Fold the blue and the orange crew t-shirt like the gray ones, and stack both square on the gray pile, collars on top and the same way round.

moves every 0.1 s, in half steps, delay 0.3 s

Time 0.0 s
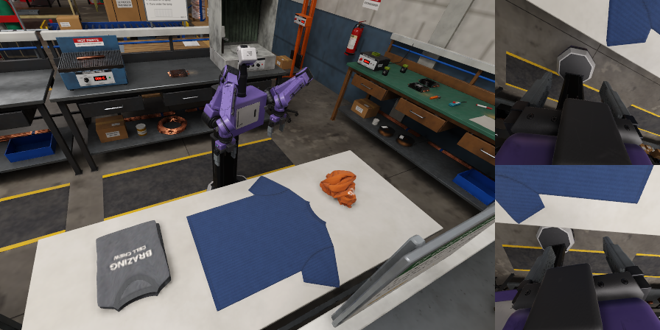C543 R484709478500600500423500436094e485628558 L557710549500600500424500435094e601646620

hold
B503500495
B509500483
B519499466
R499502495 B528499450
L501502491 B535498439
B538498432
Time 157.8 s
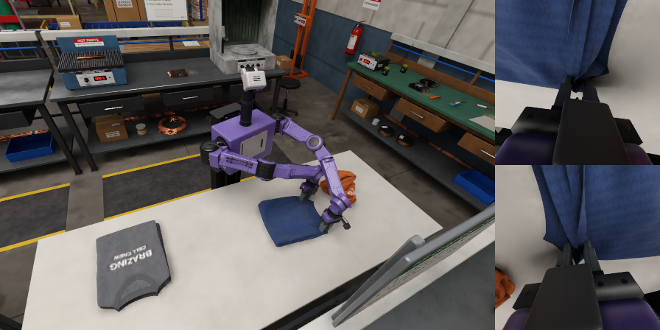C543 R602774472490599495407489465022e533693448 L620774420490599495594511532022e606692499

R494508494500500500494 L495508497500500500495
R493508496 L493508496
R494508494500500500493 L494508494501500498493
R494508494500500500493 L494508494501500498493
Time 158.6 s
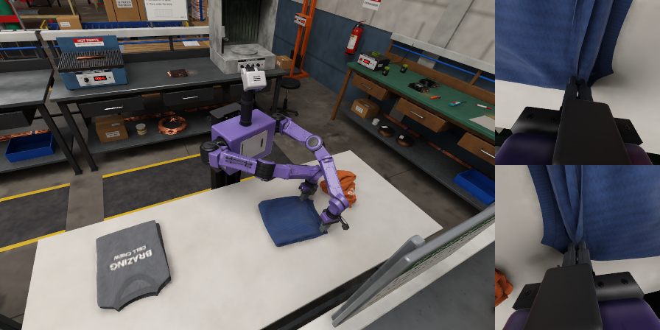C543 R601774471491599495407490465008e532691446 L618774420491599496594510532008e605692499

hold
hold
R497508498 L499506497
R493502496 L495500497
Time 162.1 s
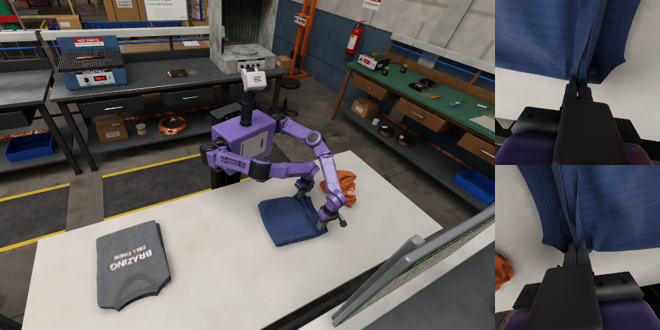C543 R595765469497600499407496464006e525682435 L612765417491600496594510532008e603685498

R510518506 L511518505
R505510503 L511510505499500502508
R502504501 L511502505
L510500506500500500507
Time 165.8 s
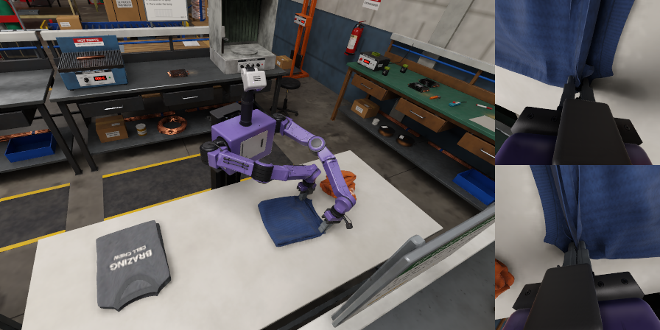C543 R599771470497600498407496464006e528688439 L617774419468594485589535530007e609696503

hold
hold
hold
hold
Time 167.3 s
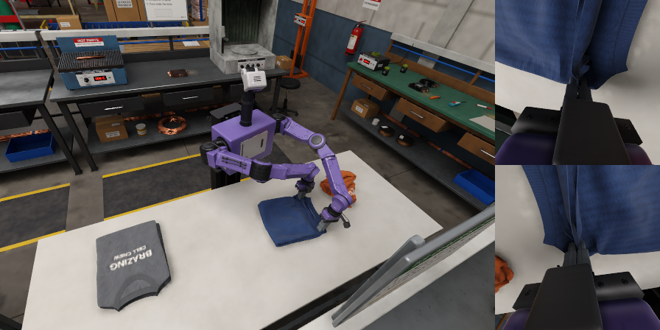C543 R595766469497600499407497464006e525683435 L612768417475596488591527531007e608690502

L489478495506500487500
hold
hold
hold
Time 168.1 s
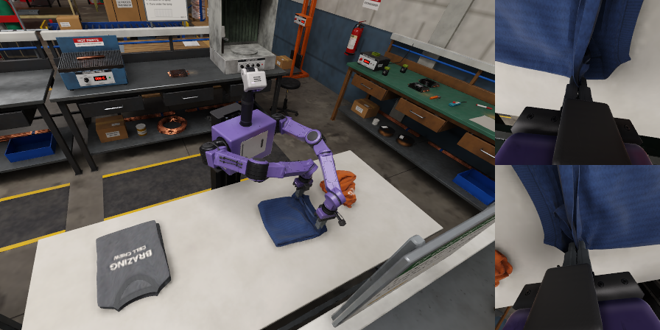C543 R590760467497600499407497464006e521678431 L608760415491600496594510532007e602682498

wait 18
R505504503 L505504503
R510510506 L511510505
R518518509 L519520507
R524526510500502500500 L525526508
R526532511 L527532509501500498500
R528536512 L527536509
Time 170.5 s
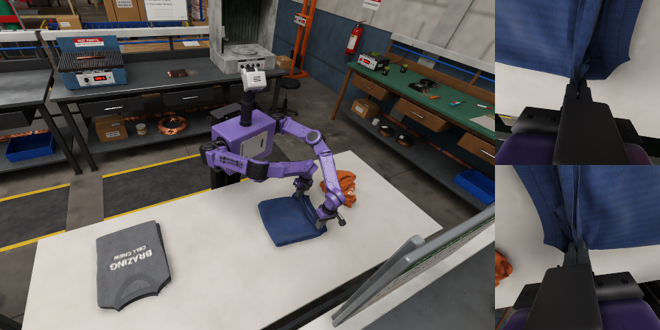C543 R591761467497600499407496464006e522679432 L609761416491600496594510532007e602682498

R526538511 L524538510
R524538510 L521536508
R521534508 L517532506
R517526506 L511526505500502500507
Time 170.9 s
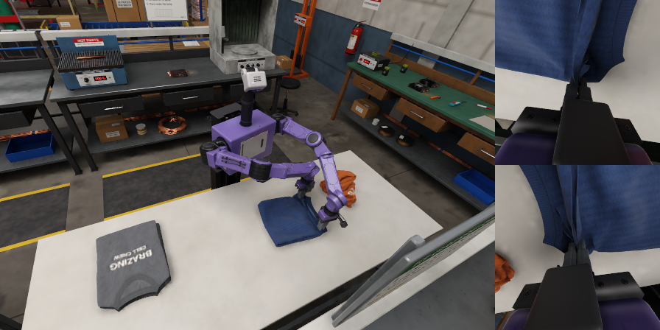C543 R595766469496600499406496465006e525682435 L613766417491600496594509532007e603685498

R511518505 L508516502
L505508503500500500508
R502504501
L503500502500500500507
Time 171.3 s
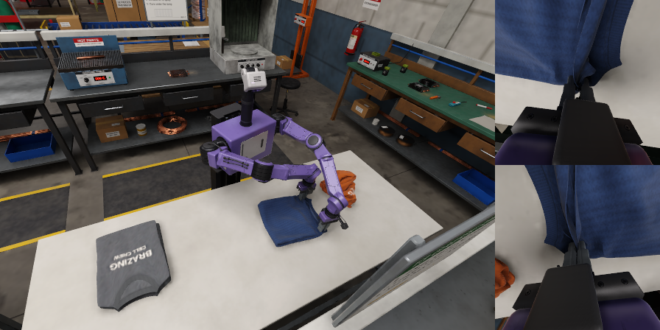C543 R598771470496600499406496465006e528686439 L615770418491600496594509532014e604689498

L505500503
L506500501500500500508
L505500503
L503500502500500500508
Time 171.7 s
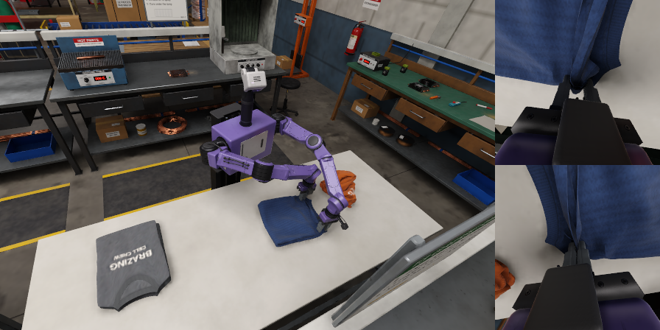C543 R599771470497600499406496465006e529687440 L616771419491600496594509532029e604689498

L503500502
L503498502500500500507
L506498501
hold
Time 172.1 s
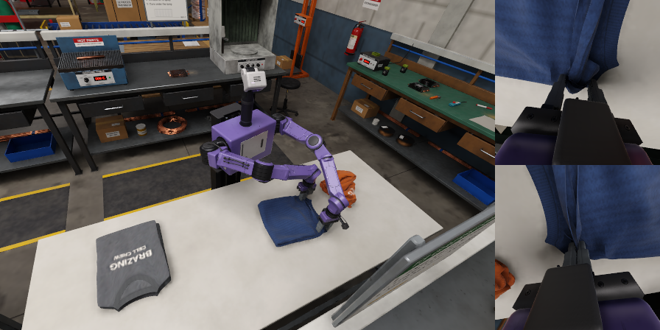C543 R599771470497600499406496465006e529687440 L617771419491600496594509532045e604689499

L503500502
hold
L502504501
L500508500
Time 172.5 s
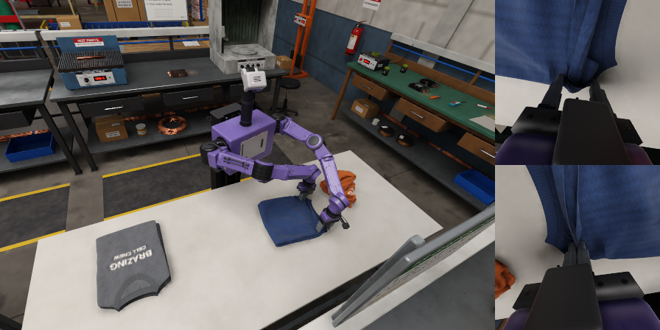C543 R599771470497600499406496465006e529687440 L618771419491600496594509532052e605689499

L500512500
L500514500
L500514500
L500516500
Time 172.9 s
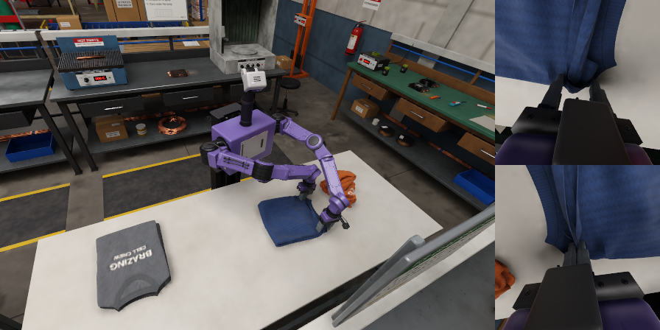C543 R599771470497600499406496465006e529687440 L618772419491600496594509532052e605690499

L500516500
L500514500
L500510500
hold
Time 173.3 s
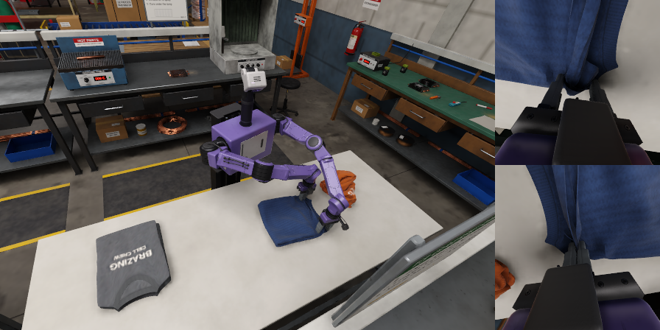C543 R599771470497600499406496465006e529687440 L618774419491600496594509532052e604691499

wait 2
L500506500501500498500
L500506500501500498496
L498506499500500500500
L497506498499500502495
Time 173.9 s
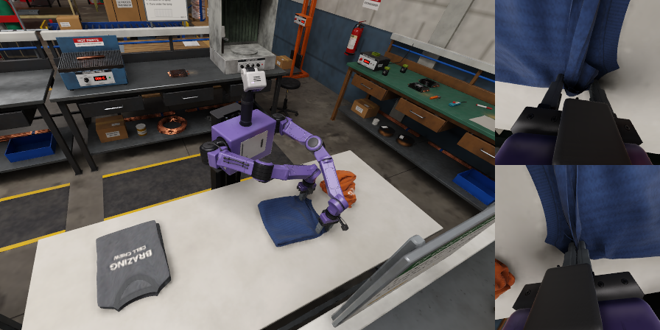C543 R599771470497600499406496465006e529687440 L618775419491600496594510532052e604692498

L495506497
L495506497498500503495
L495506497500500504500
L495508497500500504495
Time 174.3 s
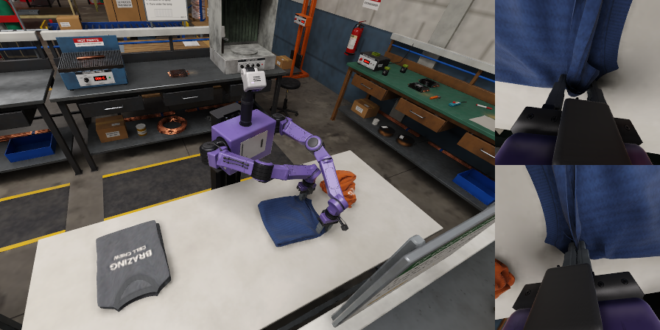C543 R599771470497600499406497465006e529687440 L617775419491599496594510532043e604692498

L493508496500500504500
L493508496498500503494
L493508496497500505500
L495508497
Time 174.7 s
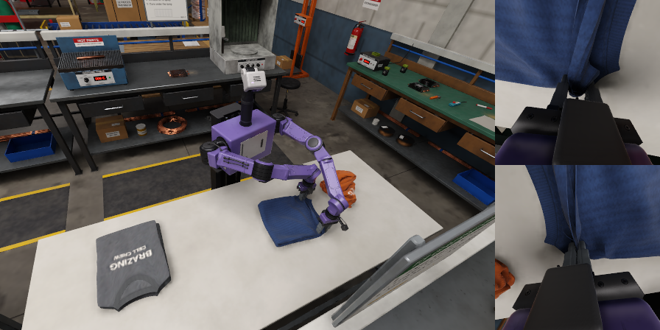C543 R599771471497600499406496465006e529687440 L617775419489599495594512532034e604693499

L494508499
hold
hold
hold
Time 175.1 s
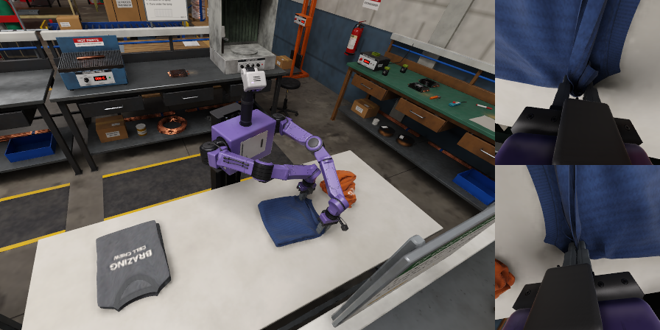C543 R599771471497600498406496465006e529687440 L616775418486599493594515532028e605693499

hold
L498508499
hold
hold
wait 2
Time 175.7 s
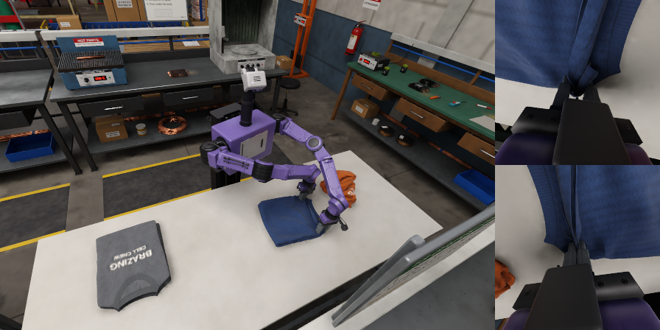C543 R599771471497600498406496465006e529687440 L615775418486599493594515532028e605693499

L497508498501500503496
L494508499500500504492
L494508499499500506500
L494508499497500505495
L493508496496500507500
L493508496499502506495
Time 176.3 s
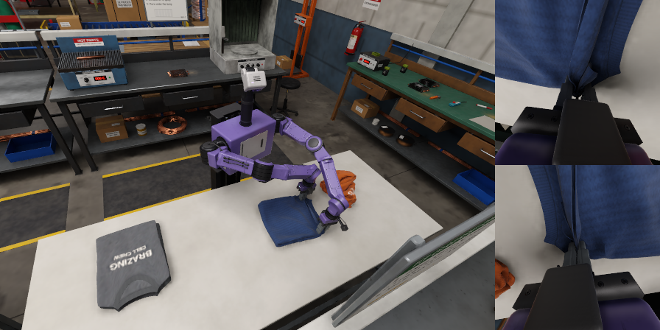C543 R599771470497600498406496465006e529687440 L615775418485599493593516532021e605693499

L493508496499502506500
L490508497499500506493
L490508497496500507493
hold
